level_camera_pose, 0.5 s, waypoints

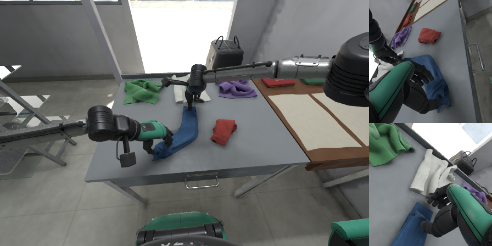R 29 420 461, 0 100 -2, 0 2 100, 45, tips 15 17 124, 21 76 125, 4 76 125, -13 77 121, -28 79 109. L -82 420 230, 2 100 1, -84 2 -54, 44, tips 15 -17 124, 21 -76 126, 4 -76 126, -13 -77 122, -27 -79 109. Base. Head -5 42. Camera 1267, 1 77 63, 100 -1 0
R507605365500600498500502600045t500500500i500500500m500500500r500500500l500500500 L479605308502600501416502446044t500500500i500500500m500500500r500500500l500500500 B500500500 E500500

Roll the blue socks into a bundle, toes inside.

R517598367500600499499501600045l500500499 L477608307503600502416504446050t500503500i500497500m500497500r500498500l500497500 E500501
